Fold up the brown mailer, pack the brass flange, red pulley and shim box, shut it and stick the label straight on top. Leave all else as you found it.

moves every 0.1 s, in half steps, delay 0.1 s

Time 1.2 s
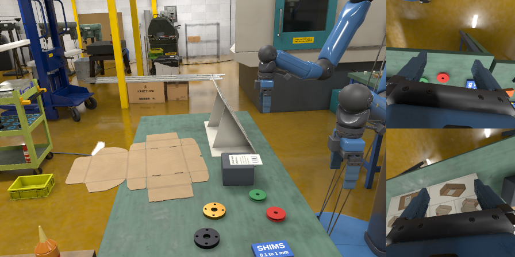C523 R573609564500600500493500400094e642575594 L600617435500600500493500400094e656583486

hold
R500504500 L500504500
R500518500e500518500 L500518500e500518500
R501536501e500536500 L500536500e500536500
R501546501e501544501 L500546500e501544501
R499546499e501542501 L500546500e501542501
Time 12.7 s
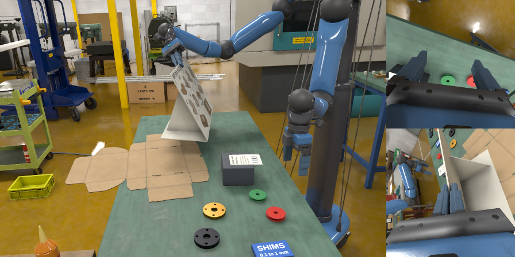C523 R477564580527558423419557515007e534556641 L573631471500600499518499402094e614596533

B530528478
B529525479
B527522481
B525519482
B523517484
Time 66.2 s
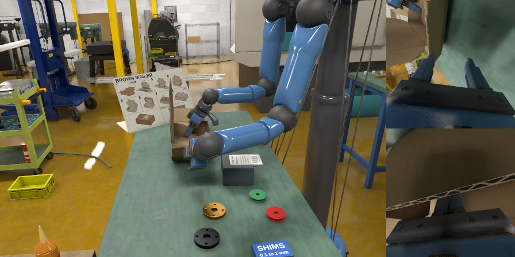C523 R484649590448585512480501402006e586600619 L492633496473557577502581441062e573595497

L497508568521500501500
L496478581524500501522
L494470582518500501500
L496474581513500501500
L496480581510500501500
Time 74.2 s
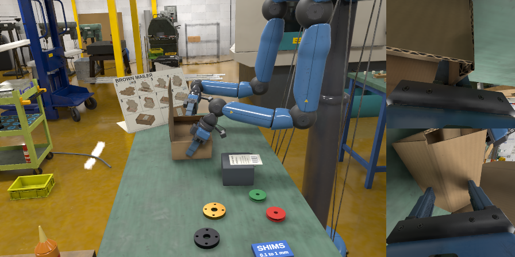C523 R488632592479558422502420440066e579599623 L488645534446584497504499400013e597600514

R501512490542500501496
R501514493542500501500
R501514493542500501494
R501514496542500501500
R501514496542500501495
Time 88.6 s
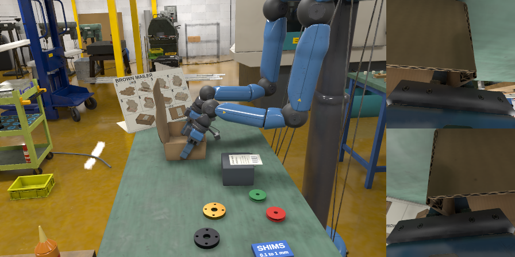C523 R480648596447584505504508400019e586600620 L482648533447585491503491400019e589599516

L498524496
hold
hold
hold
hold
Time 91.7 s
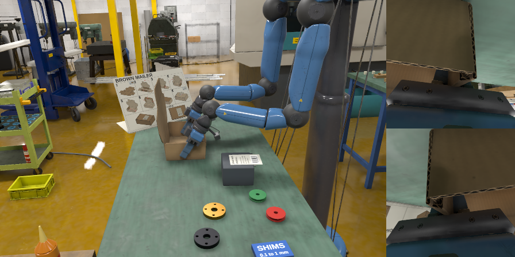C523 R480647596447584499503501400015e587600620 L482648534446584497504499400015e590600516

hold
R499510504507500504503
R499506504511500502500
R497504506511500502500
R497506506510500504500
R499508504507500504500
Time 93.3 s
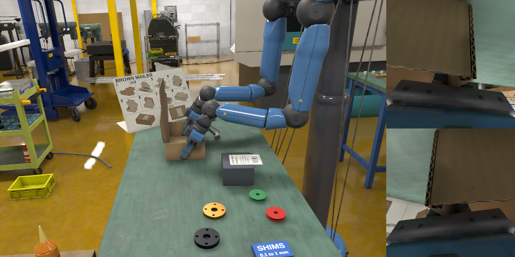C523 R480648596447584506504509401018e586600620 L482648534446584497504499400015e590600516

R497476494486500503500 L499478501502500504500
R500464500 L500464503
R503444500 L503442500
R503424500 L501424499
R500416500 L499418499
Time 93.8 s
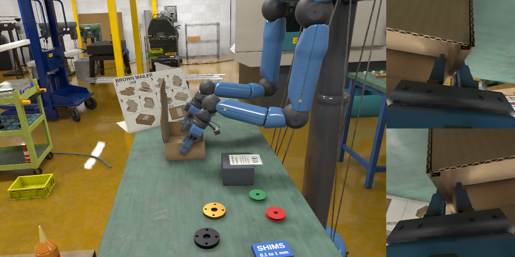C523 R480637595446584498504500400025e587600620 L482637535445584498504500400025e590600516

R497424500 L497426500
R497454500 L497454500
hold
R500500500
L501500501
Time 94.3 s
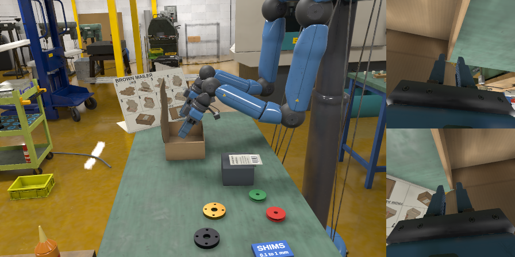C523 R480624595446584498504500400025e584600619 L482624534446584498504500400025e588599516

L503500494501500499512
L513506460500494494500
L524512424501490490524
L532516404502488489500
L534516393502488489528
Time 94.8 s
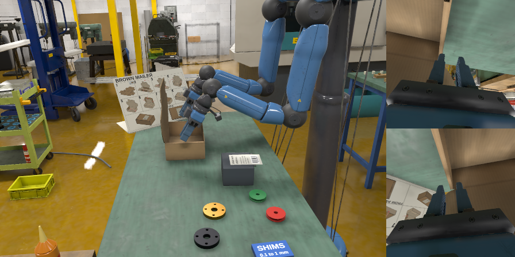C523 R480624596446584498504500400025e584600619 L485626526449586496508500400033e590600515

L538518380502488489500
L541518371502488489512
L545520364501488487500
L543522360500488489512
L543520360500486489500
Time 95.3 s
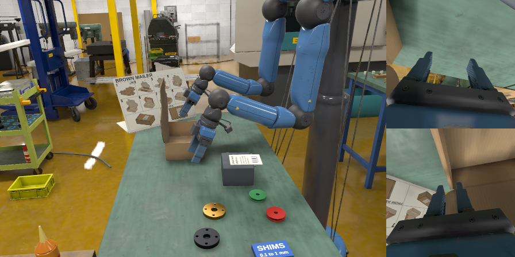C523 R480624595446584498504500400025e584600619 L496631489460592494520502402080e593600513

L543520365501486487507
L539518375501488487500
L536516386501488487500
L532514398501488487500
L529512413500488489500
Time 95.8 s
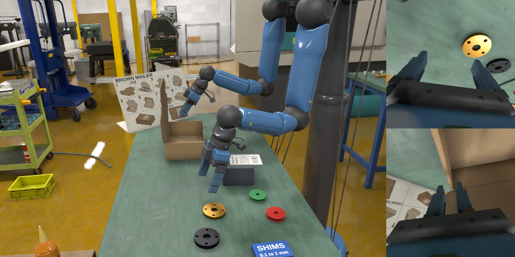C523 R480624595446584498504500400025e584600619 L507636455471595492531502405093e585599505

L518506448498492493500
L505502483
hold
hold
hold
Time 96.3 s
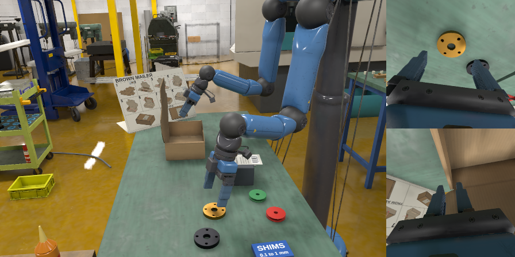C523 R480624595446584498504500400025e584600619 L510638445476597491535500406093e583598502

hold
L500520500
L500540500
L501546501
L500544500
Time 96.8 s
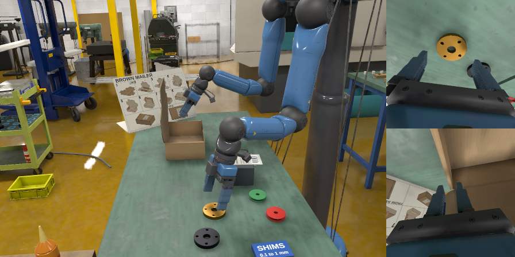C523 R480624595446584498504500400025e584600619 L510643445476597491535500406093e584598503

L500538500
L500530500
L500518500
hold
hold
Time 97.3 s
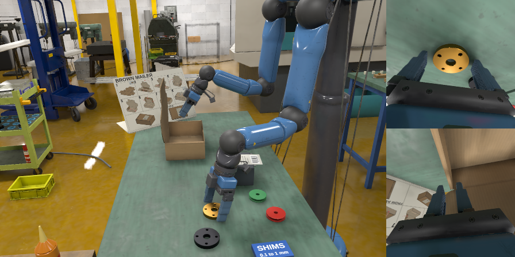C523 R480624595446584498504500400025e584600619 L510651445476597491535500406093e585598503

L501498501500500500468
hold
hold
hold
hold
L500500500
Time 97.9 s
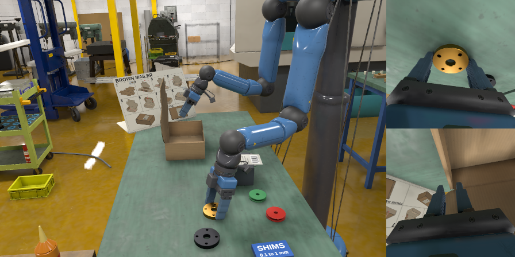C523 R480624595446584498504500400025e584600619 L510651446476597491535500406071e585599503

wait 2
L500498500
L500486500
L500468500
L499448499
L500432500
L500426500
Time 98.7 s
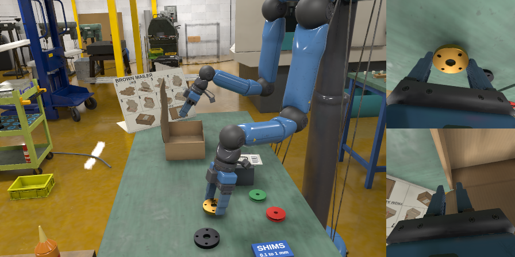C523 R480624595446584498504500400025e584600619 L510644445476597491535500406071e584598503

L500432500
L500460500
L500486500
hold
hold
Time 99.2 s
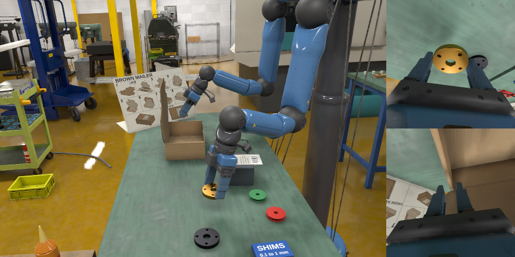C523 R480624595446584498504500400025e584600619 L510633445476597491535500406071e583598501

hold
hold
L501494501
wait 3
L498498537500504500500
L494496577500506500500
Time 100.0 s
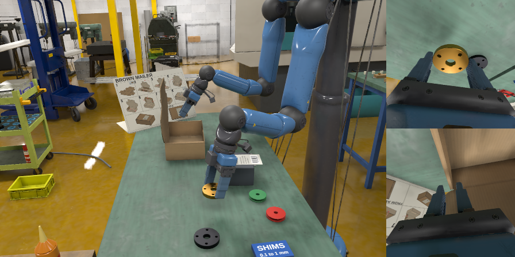C523 R480624595446584498504500400025e584600619 L510632446476597491535500406071e583598503

L486492594500508500500
L478488597500510500500
L470484603501510501500
L463482607501508501500
L457480613500508500500
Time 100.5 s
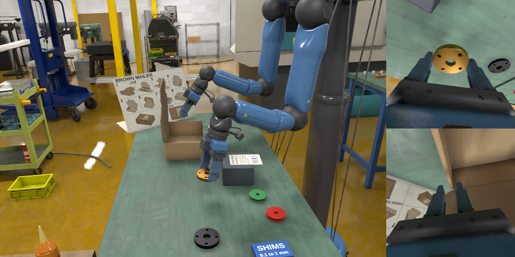C523 R480624595446584498504500400025e584600619 L504630473475597492527499404071e587599510

L455480622501510499500
L452478628503510500500
L451476632501508501500
L451476635501508501500
L451476632501510501500
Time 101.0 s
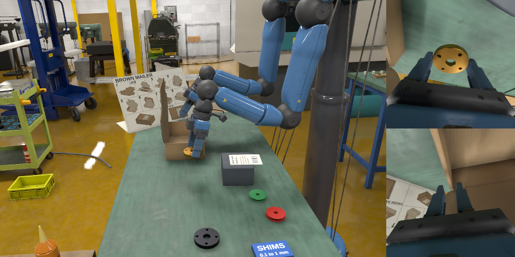C523 R480624595446584498504501400025e584600619 L492625507475597494520499402071e579598514

L451476629501510501500
L454478626501508501500
L458480619500508500500
L460484608501510499500
L468502585503510500500
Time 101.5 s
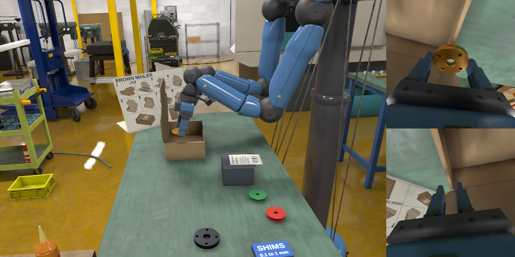C523 R480624595446584498504501400025e584600619 L479620541475597496511499401071e564593524

L479526560501510501500
L490556531501508501500
L497574509501508501500
L501574499
L500566497
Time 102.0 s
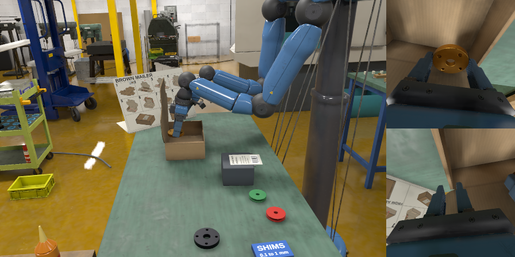C523 R480624595446584498504500400025e584600619 L475631552474597499504500400071e564593526

L501562499
L501558499
L500542500
L500526500
L500512500
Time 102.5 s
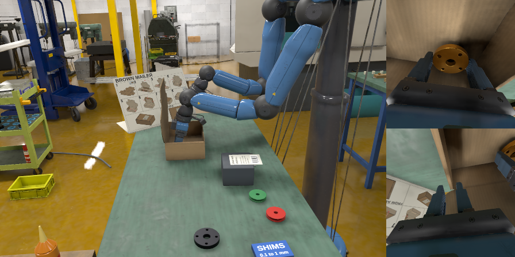C523 R480624595446584498504500400025e584600619 L475649552474597499503500400071e566594525

L501508499500500500510
L500504500500500500508
hold
hold
hold
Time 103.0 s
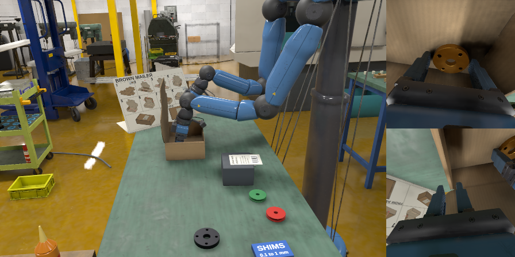C523 R480624595446584498504500400025e584600619 L475650552474597499503500400079e566594525

hold
L503492500
L503448500
L500402500
L500382500
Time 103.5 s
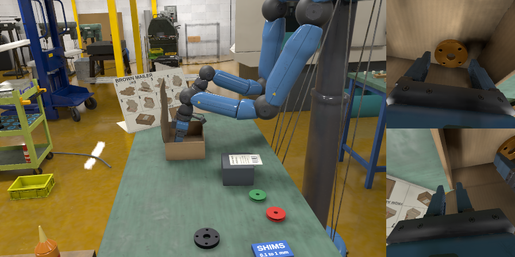C523 R480624595446584498504500400025e584600619 L475639552474597500503500400079e565593525

L500388500
L500430500
hold
hold
hold
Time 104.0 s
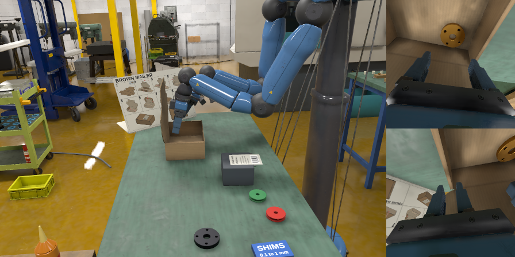C523 R480624595446584498504500400025e584600619 L475624552474597499503500400079e562592526

L503498459500494500500
L506500418500490500500
L509504399500488500500
L513506395500488500500
L516510389499486499500
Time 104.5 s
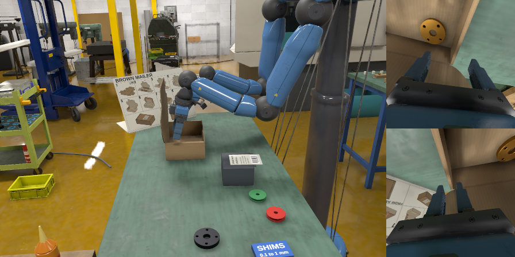C523 R480624595446584498504500400025e584600619 L477625531474597498511501401079e566594519

L519512383499486499503
L527512377499488501500
L539512373499488501500
L553512369499486499500
L565512366499486499500
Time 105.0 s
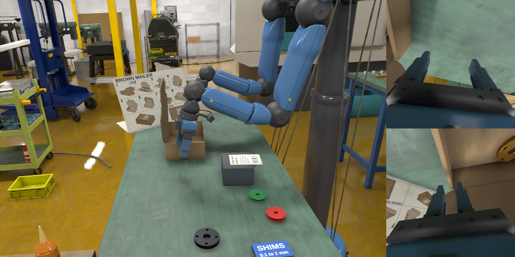C523 R480624595446584498504500400025e584600619 L486628497475597494524500403082e576597511

L575512367499488501500
L583512370499488501500
L596512382499486499500
L605514393499486499500
L608514404499486499500
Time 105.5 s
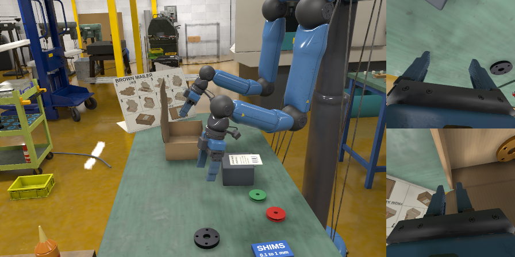C523 R480624595446584498504500400025e584600619 L510632463475597492535501406082e589599509

L610512414499486499500
L608512428499488499500
L606512442497488500500
L605512455497486497500
L601510462497486497500
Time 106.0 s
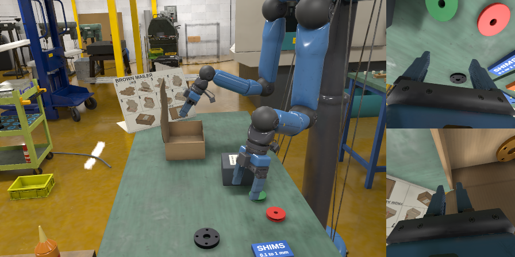C523 R480624595446584498504500400025e584600619 L540635445477597488547501412082e598600515

L595510468499488499500
L587508471499488499500
L553506481499492499500
hold
hold
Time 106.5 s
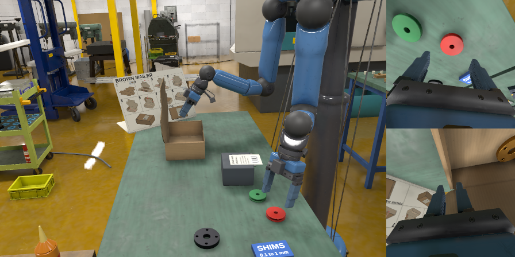C523 R480624595446584498504500400025e584600619 L557637439478596486554500416082e599600519

hold
hold
hold
L503520500500500500503
L503540500
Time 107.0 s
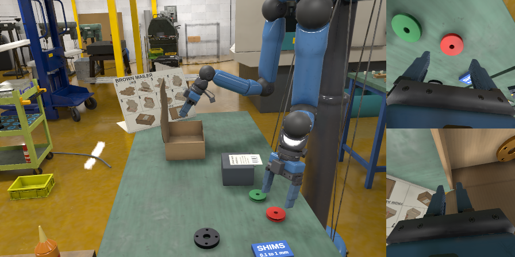C523 R480624595446584498504500400025e584600619 L557639439478597486553500415082e599600520

L501546501
L500544500
L500540500
L500532500
L501518501
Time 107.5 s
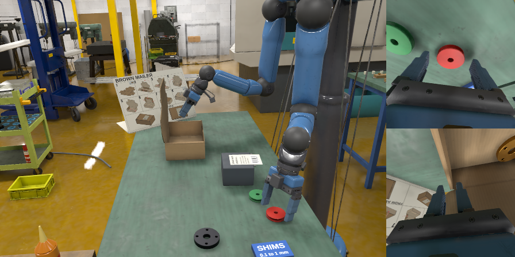C523 R480624595446584498504500400025e584600619 L557651439478597486553500415085e600600521

hold
hold
L500498500500500500461
hold
hold
hold
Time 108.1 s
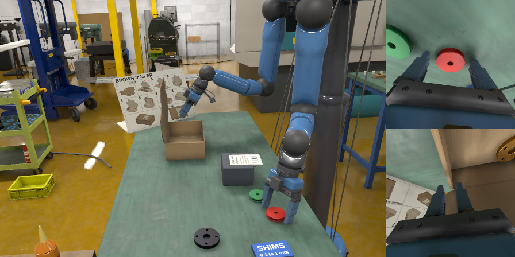C523 R480624595446584498504500400025e584600619 L557651439478597486553500415069e600600521

hold
hold
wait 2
L500498500
L500486500
L500468500
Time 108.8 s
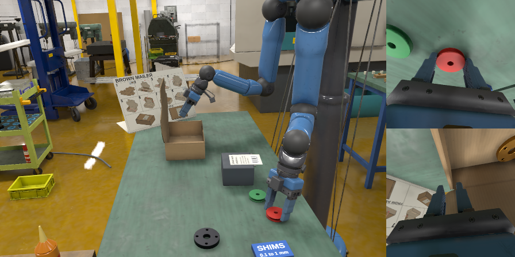C523 R480624595446584498504500400025e584600619 L557650439478597486553500415057e600600521

L500450500
L500438500
L500432500
L500436500
L500460500
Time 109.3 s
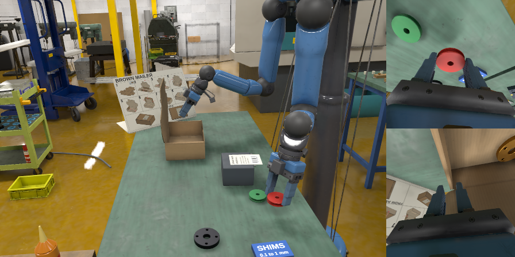C523 R480624595446584498504500400025e584600619 L557634439478596485553499416057e599600519

hold
hold
L500500500
R506498505500500500510 L494498503
R536488528500500494500 L462496517500504500500
R568480553500500492521 L429492532500510500500
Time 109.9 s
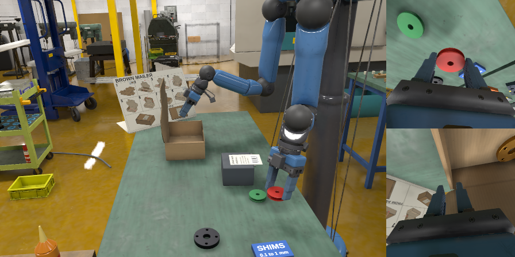C523 R482624596446584498504500400025e587600620 L556632440478597486553500415057e599600518

R582476565500498489500 L412488541500512500500
R586474566501498487525 L408488546501512501500
R586474566501498487500 L403488549501512501500
R579476559501500487500 L399488556501512501500
R548486537 L401488571501512501500
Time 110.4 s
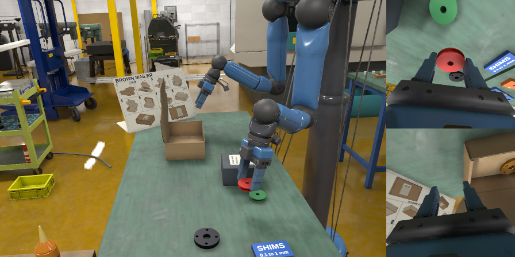C523 R504617614455589497505500400050e603599622 L531629452477597488544499410057e595600512

R517496514 L403488587501512501500
L400488601501512501500
L402486611501512501500
L412486623501512501500
L425486633501512501500
